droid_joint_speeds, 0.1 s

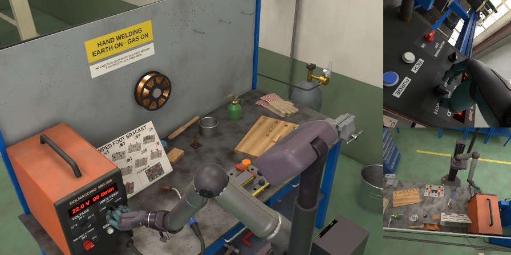R joints -43 44 -19 110 -9 -64 -73, 623 299 245, 100 0 0, 0 100 0, 32, tips 15 23 124, 23 70 125, 6 70 125, -10 40 66, -22 39 59. Torso joints 746. Base. Camera -373 750 1332, 63 -53 -57, -67 -74 -5

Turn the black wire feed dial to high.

[0.00, 0.00, 0.00, 0.00, 0.00, 0.00, 0.00, 0.67, 0.000, 0.000, 0.000, 0.000, 0.000, 0.000, 0.000, 0.000, 0.000, 0.000, 0.000, 0.000, 0.000, 0.000, 0.000, 0.000, 0.000, 0.000, 0.00]
